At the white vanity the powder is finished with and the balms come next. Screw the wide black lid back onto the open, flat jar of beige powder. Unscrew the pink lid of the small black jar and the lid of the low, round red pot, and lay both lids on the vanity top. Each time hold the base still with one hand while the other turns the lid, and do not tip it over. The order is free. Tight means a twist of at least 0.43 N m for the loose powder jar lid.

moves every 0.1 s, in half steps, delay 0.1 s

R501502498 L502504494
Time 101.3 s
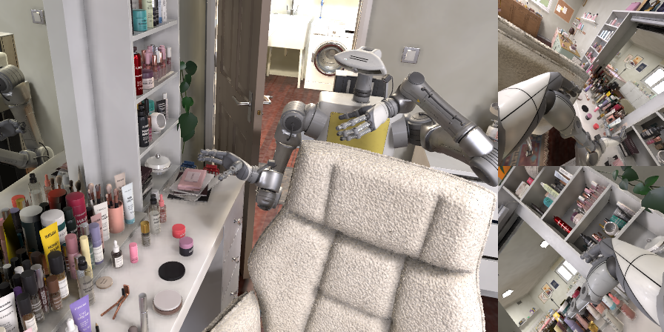C527 R481663575427485433440468573104t509490633i525612635m507613635r489613631e538737650 L583617569410539521521495598103t509510633i525388635m506387635r489387631e687628520

R499500496 L500498494
R501488498e503484520 L499488498e477448501
R500474500e504468522 L501472498e477432501
R500460500e504456520 L501458498e479420502
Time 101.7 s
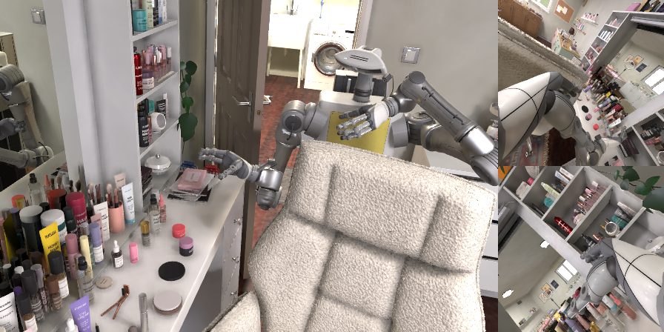C527 R481661574427484433440468573104t509490633i525612635m507613635r489613631e538737649 L583615568410539521521495598103t509510633i525388635m506387635r489387631e687627520

R501452498e503456511 L501450496e479412502
R501450496e501456511 L501450496e479412502
R501456496e502456515 L501456496e477416501
R501462496e504456520 L499460496e477420501
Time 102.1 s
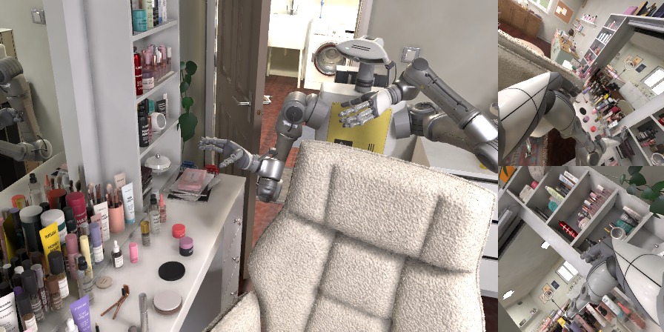C527 R481650574427485434440468573104t509490633i525612635m507613635r489613631e538728648 L583604569410539521521495598103t509510633i525388635m507387635r489387631e687617520

R501460496e503456518 L499458496e477418501
R499462498e504456522 L499460496e479418502
R499460498e503456520 L501458496e479418502
R501462498e504456522 L501460496e479420502
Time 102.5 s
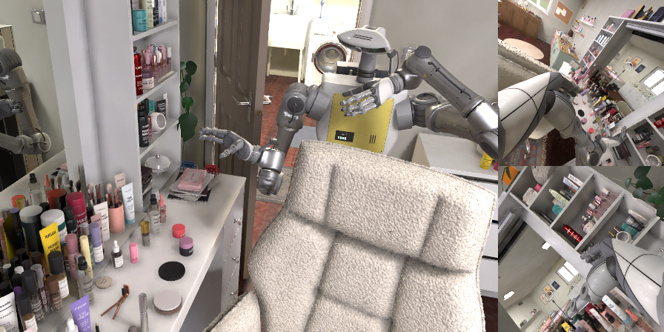C527 R481642574427485434440468573104t509490633i525612635m507613635r489613631e538719648 L583596569410539521521495598103t509510633i525388635m507387635r489387631e687609520

R501462496e504456522 L501460496e477420501
R501460496e504456522 L499460496e477418501
R501462496e504454522 L499460496e477418501
R501470498e505454531 L501468496e477422501
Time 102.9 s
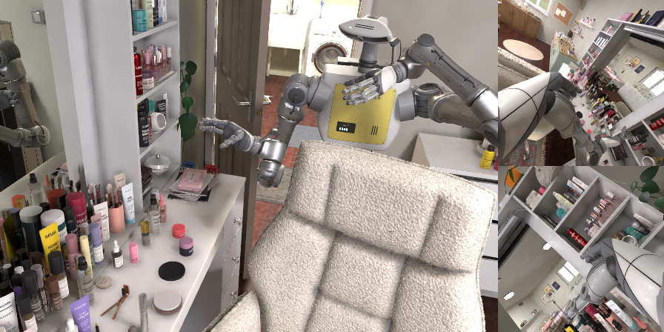C527 R481633574427484434440468573104t509490633i525612635m507613635r489613631e538710648 L583587569410539521521495598103t509510633i525388635m507387635r489387631e687600520

R501484498e506464535 L501482496e477436500
Re506482529
hold
R499502496
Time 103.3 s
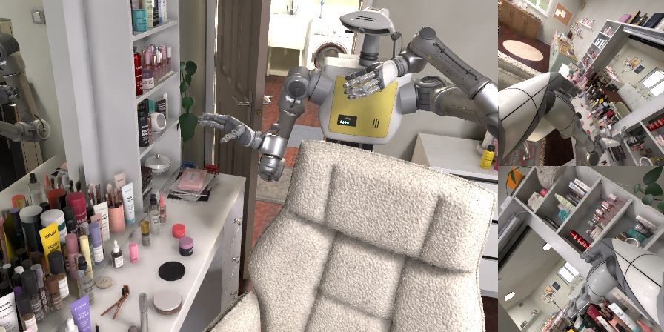C527 R481630575427485434440468573104t509490633i525612635m507613635r489613631e538703649 L583583569410539521521495598103t509510633i525388635m507387635r489387631e688595520

L499500496
hold
hold
Li498500500m499513501r500507501
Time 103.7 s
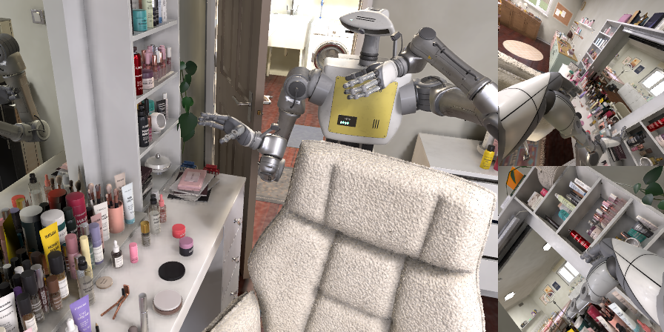C527 R481629574427485434440468573104t509490633i525612635m507613635r489613631e538704649 L583583569410539521521495598103t509510633i525388635m507387635r489387631e687595520

Li495500500m498546486r499535497
Li493500500m499558464r500565471
Li493500500m501549451r500559448
Lm502523462r503533445
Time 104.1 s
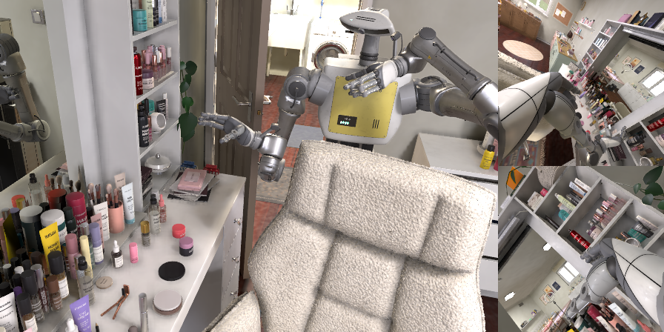C527 R481629574427485434440468573104t509490633i525612635m507613635r489613631e538704649 L583583569410539521521495598080t509510633i519388635m505440612r486439618e687595520

Lm501507482
Lm501502492
Lm500500495r500500496
Lr500500499
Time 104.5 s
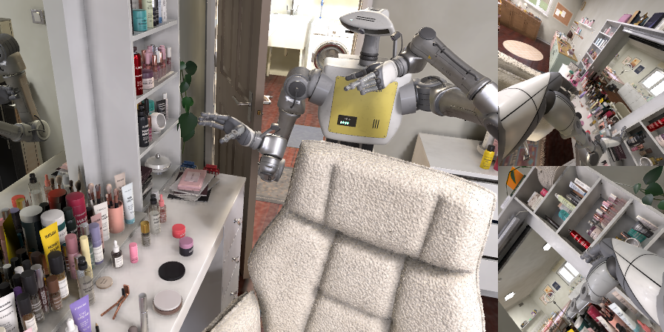C527 R481629574427485434440468573104t509490633i525612635m507613635r489613631e538704649 L583583569410539521521495598073t509510633i516388634m507453583r489457572e687595520

hold
Rr500491501
Rr499460495
Ri501500500r500434467
Rr500443446
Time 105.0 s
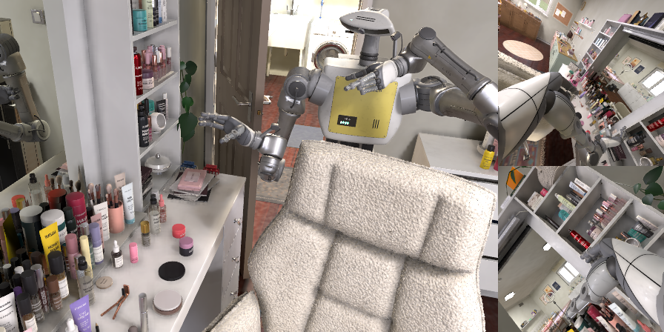C527 R481629574427485434440468573104t509490633i525612635m507613635r488600632e538704649 L583583569410539521521495598073t509510633i516388634m507453581r489457572e687595520

Rr502470450
hold
Rr501499491
Rr500501495
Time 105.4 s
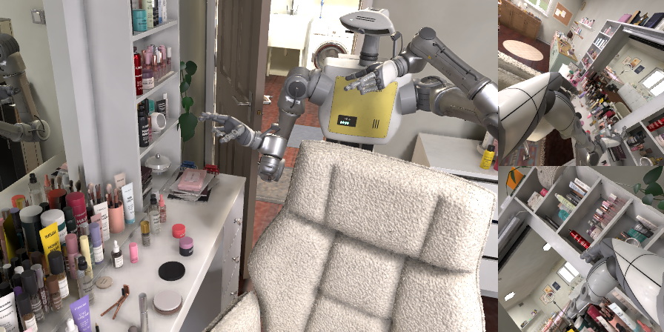C527 R481629574427485434440468573104t509490633i526612635m507613635r489543577e538704649 L583583569410539521521495598073t509510633i516388634m507453581r489457572e687595520

Rr500501496
R490508491500490500500 L486502498495506503500
R477514481501478498500 L465504498488512507500
R463522464506468495500 L451506496483518509500
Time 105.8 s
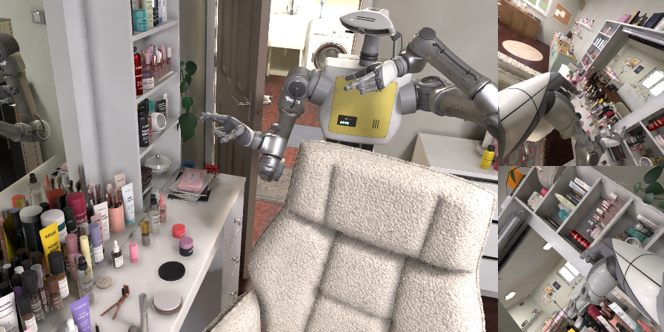C527 R481630574428484432438469572104t509490633i526612635m507613635r489544572e537703650 L583583569410539522522496597073t509510633i516388634m507453581r489457572e687595520

R454528445513460491500 L447508490481520509500
R453534428524458490500e425466557 L444514484474520511500
R458538417534462491500e412460543 L442518477467522513500
R463538412541468495500e405454526 L445524475460524515500
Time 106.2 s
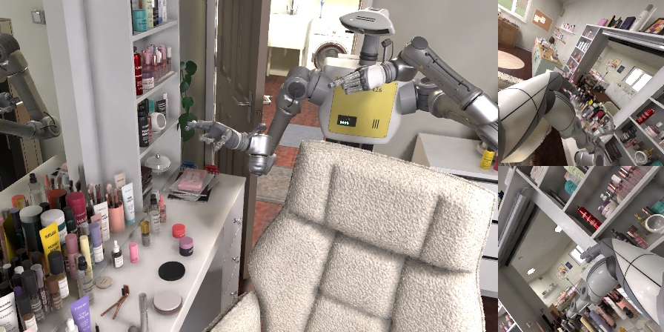C527 R472635563448494415421467551104t509490633i526612635m507613635r489544572e525699658 L572585568411537528534512593073t509510633i516388634m507453581r489457572e684603519

R467536409545472497500e401450510 L451530475456522514500
R469534407548478500500e397444495 L462536474453522511500
R472532406551482505500e399436483 L473542473452522509500
R475530407552486509500e402432471 L485550475453522505500
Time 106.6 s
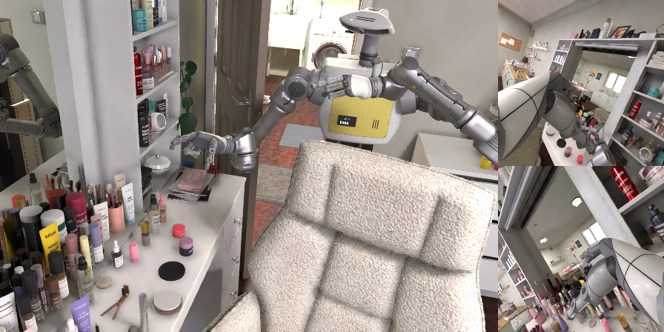C527 R465643545466521409412458523104t509490633i526612635m507613635r489544572e505690655 L561590564413538531546542578073t509510633i516388634m507453581r489456572e685612520

R475528407553490510500e410430459 L495556474453524503500
R476528405553494510500e420430445 L512562472457526498500
R476528403553494512500e434432435 L531568472463530491500
R480530404553496512500e445436425 L557570475473534486500
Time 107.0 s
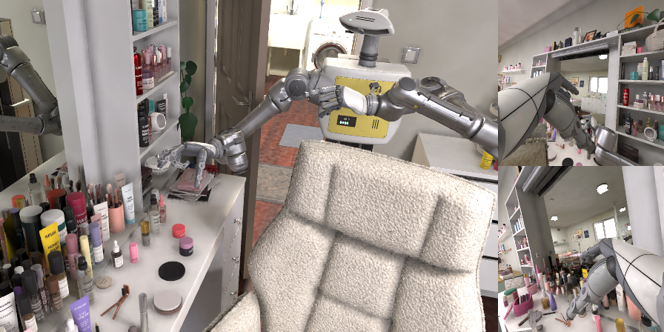C527 R460650527470551419414449500104t509490633i526612635m507613635r489544572e487677642 L559601560417546531556565552073t509510633i516388634m507453581r489457572e695610521

R485532404553498510500e455440418 L580564478485538481500
R490534405554498508500 L594540486504536480500
R495536405555496504500 L596510499524534482500e542348562
R499540406554494501500 L581482514539530489500e537402553
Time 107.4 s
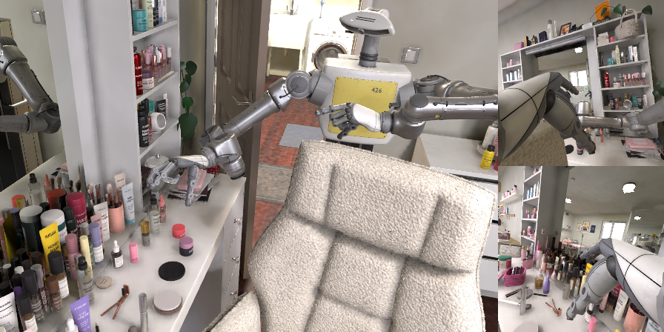C527 R456657509468575442418448479104t509490633i526612635m507613635r489544572e479666621 L574614557432558544572563528073t509510633i516388634m507453581r489457572e707581529

R503542405554492499500 L562464523546524493500
R507548406553490497500 L541448525551520498500
R510550409550486492500 L524438526553518505500
R511558414546478486500 L509432519553514510500
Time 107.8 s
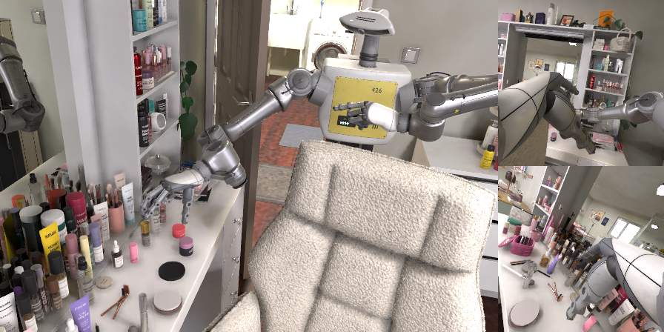C527 R456666492470591472419460457104t509490633i526612635m507613635r489544572e481657598 L588607563444544570580551532073t509510633i516388634m507453581r489457572e712568536

R508564417539472480500 L497428512552510513500
R508570423530470477500 L485424502554508516500
R507570433519468477500 L476424495553504520500e485536479
R506564445511472478500 L468428482553500520500e479550473
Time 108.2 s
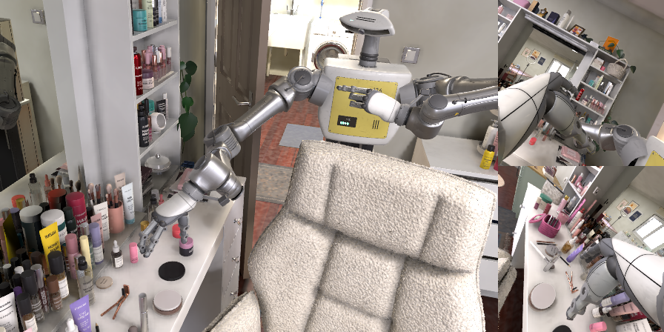C527 R458678477485599495425486435104t509490633i526612635m507613635r489544572e489649579 L588591567448512585579543543073t509510633i516388634m507453581r489457572e712573533

R502552459503478482500 L459432471552494522500e472564467
R502544471499486489500 L450438458550490521500e459578463
R499542483499492496500 L442444449551484519500e447592461
R499544489 L433456438549478517500e436598462
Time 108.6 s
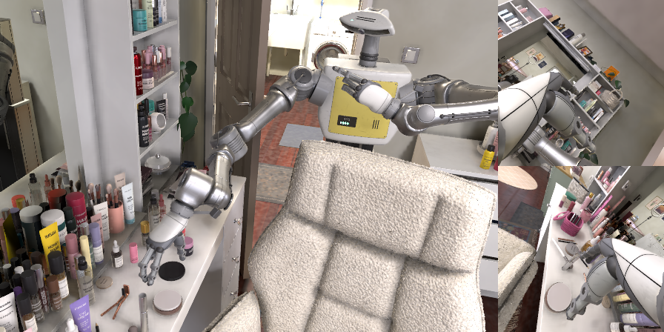C527 R459689470498600499435498424104t509490633i526612635m507613635r489544572e494647572 L580575562447475581573536558073t509510633i516388634m507453581r489457572e705584527

R500546492 L425468430545474516500e423596465
R500542494 L416484423543468511500e409578471
R498530493 L409500421541464504500e398552478
R497520495 L402516421535460496500e394520483
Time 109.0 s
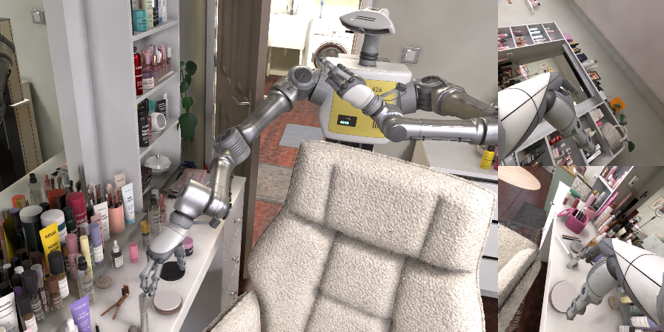C527 R459696469499600498436498423104t509490633i526612635m507613635r489544572e496649572 L564566549439447559558521578073t509510633i516388634m507453581r489456572e689602520

R500510494 L402522423530458490500e395488490
Re476508526 L402528429524458482500e397462497
L401528433518460476500e399442503
L409520442511464470500
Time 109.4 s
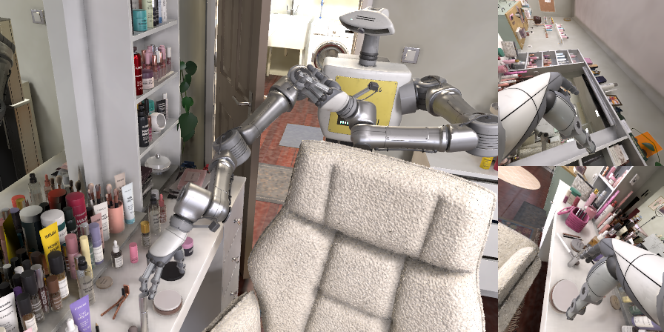C527 R459699469499600498436498423104t509490633i526612635m507613635r489544572e496650572 L543569534423443529535501594073t509510633i516388634m507453581r489456572e669604518

L419508449505468468500
L439494461500476471500
L455484470497482476500
L475486480496490484500
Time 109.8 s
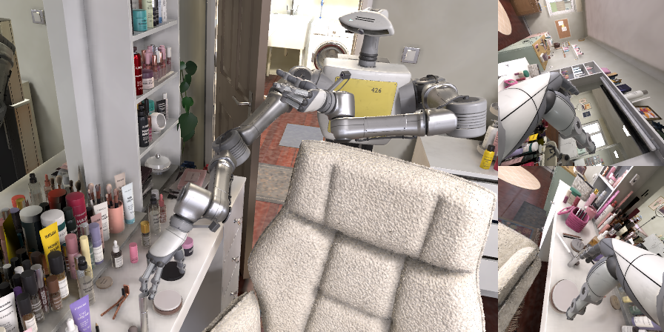C527 R459699469499600498436498423104t509490633i526612635m507613635r489544572e496650572 L525571523409459510514493599073t509510633i516388634m507453581r489456572e655592520

L491494489
hold
L501502496501498498500
hold
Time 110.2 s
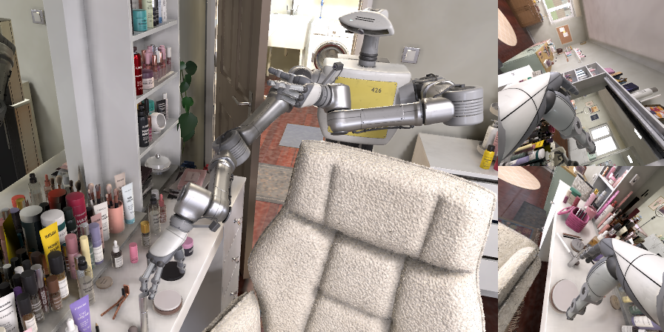C527 R459699469499600498436498423104t509490633i526612635m507613635r489544572e496650572 L522569521406465507509494599073t509510633i516388634m507453581r489456572e653586522

L501500498500500500500
hold
L502502494
hold
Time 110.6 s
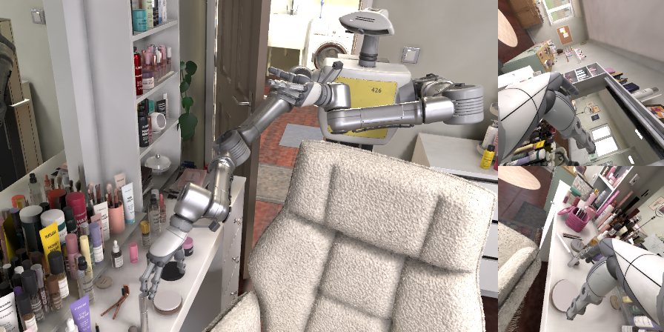C527 R459699469499600498436498423104t509490633i526612635m507613635r489544572e496650572 L522569521406466506509494599073t509510633i516388634m507453581r489456572e652586522

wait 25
R500504494
hold
hold
R498508499500486500500
R497512503500470500500
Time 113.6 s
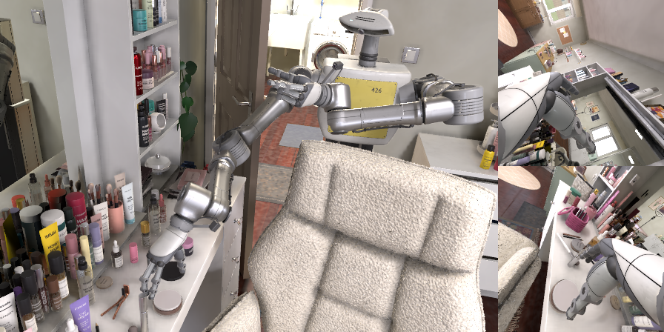C527 R459698469499600498437498423104t509490633i526612635m507613635r489544572e496650572 L522569521406466506509494599073t509510633i516388634m507453581r489456572e652586522

R496514507500458500500
R498512508500454500500
R500512508500452500500 L501502496
R500512508501454498500
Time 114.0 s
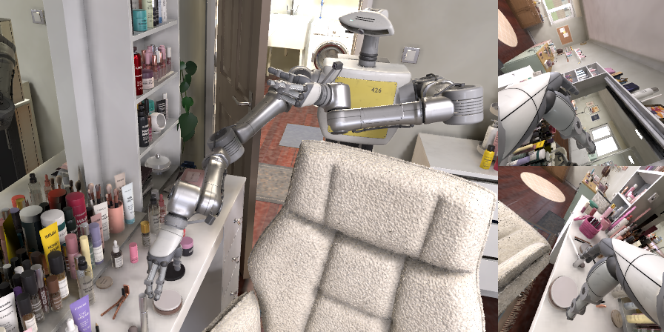C527 R459700472498600498462498407104t509490633i526612635m507613635r489544572e491650577 L522569521406466506509494599073t509510633i516388634m507453581r489456572e652586522

R498512506501458498500
R497512503501466498500
R496508499500480500500
R497504495
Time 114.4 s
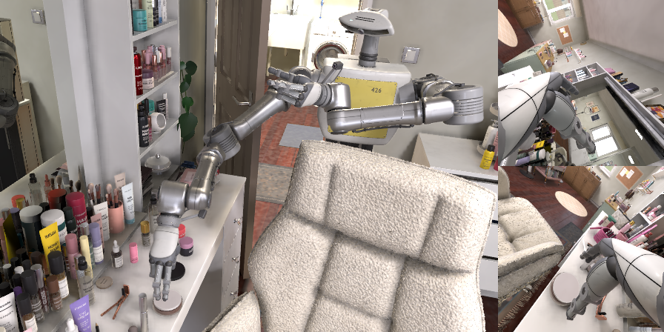C527 R459702474499600498489498401104t509490633i526612635m507613635r489544572e488648579 L522569521406466506509494599073t509510633i516388634m507453581r489456572e652586522

hold
hold
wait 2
R498508491
hold
